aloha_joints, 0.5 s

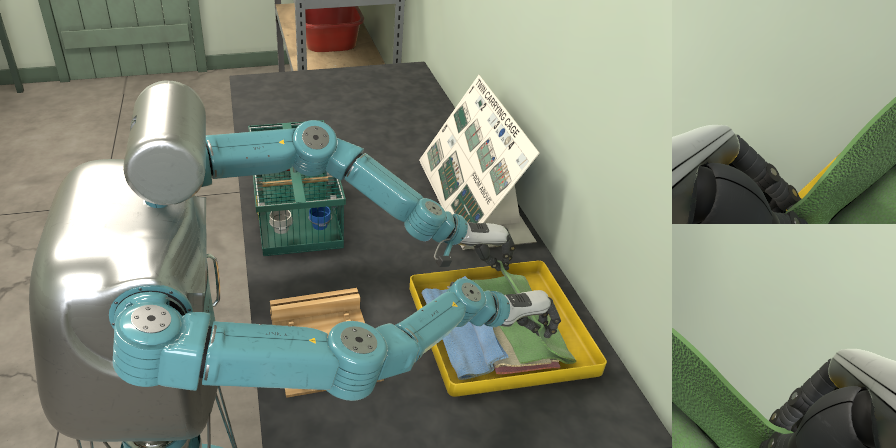R joints 87 8 -91 47 16 -38 78, 793 -75 890, 49 2 -87, 87 4 49, 0, tips 16 39 125, 22 49 125, 3 48 126. L joints 101 14 -120 57 -150 35 -85, 781 124 889, 45 -1 -90, -90 2 -45, 0, tips 14 -37 125, 22 -49 125, 4 -51 126. Torso joints 239. Base. Camera 259 -943 1855, 11 79 -60, 99 -15 -1
[1.763, 0.236, -2.086, 0.996, -2.627, 0.608, -1.484, 0.00, 0.014, -0.037, 0.125, 0.022, -0.049, 0.125, 0.004, -0.051, 0.126, 1.525, 0.138, -1.593, 0.829, 0.284, -0.664, 1.354, 0.00, 0.016, 0.039, 0.125, 0.022, 0.049, 0.125, 0.003, 0.048, 0.126, 0.239, 0.000, 0.000, 0.000]

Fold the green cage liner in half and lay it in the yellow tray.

[1.762, 0.250, -2.083, 1.032, -2.651, 0.627, -1.464, 0.00, 0.020, -0.075, 0.106, 0.017, -0.025, 0.113, 0.005, -0.038, 0.118, 1.521, 0.153, -1.591, 0.862, 0.290, -0.684, 1.351, 0.00, 0.019, 0.077, 0.106, 0.018, 0.025, 0.112, 0.006, 0.036, 0.119, 0.239, 0.000, 0.000, 0.000]
